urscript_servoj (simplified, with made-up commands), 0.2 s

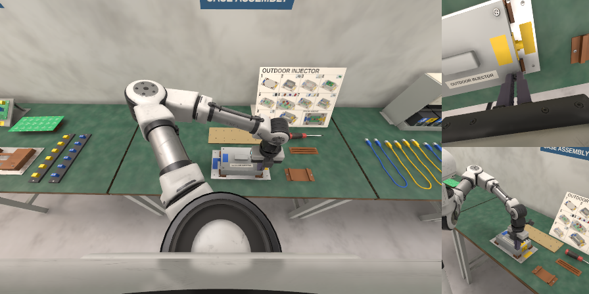R joints -36 100 100 136 -90 -75 -96, 529 -168 73, -1 0 -100, -4 -100 0, 7. Torso joints 649. Base. Head 0 55. Camera 242 0 629, 57 0 -82, 0 -100 0
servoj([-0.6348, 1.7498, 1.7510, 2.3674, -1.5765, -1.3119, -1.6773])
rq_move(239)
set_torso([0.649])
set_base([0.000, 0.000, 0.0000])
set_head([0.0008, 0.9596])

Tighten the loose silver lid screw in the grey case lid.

servoj([-0.6356, 1.7504, 1.7502, 2.3725, -1.5688, -1.3117, -1.1695])
rq_move(255)
set_head([-0.0007, 0.9588])
